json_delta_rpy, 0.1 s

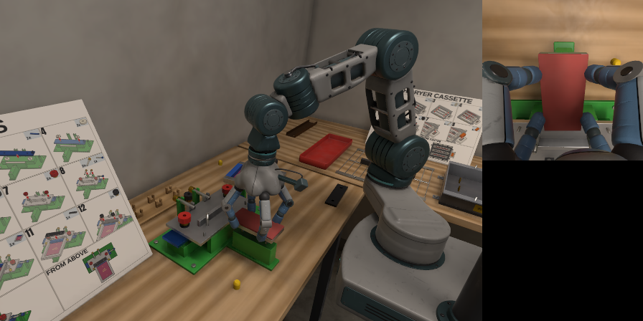R 366 173 106, 0 0 -100, 70 71 0, 80, tips 0 -49 157, 51 0 157, 0 50 157, -50 0 157. Base. Camera 78 683 551, 50 -75 -44, -82 -57 5

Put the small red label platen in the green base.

{"arm": {"position": {"x": 0.2, "y": 0.0, "z": -4.1}, "rotation": {"roll": 0.2, "pitch": 0.5, "yaw": -0.5}, "grip": 0.41}}
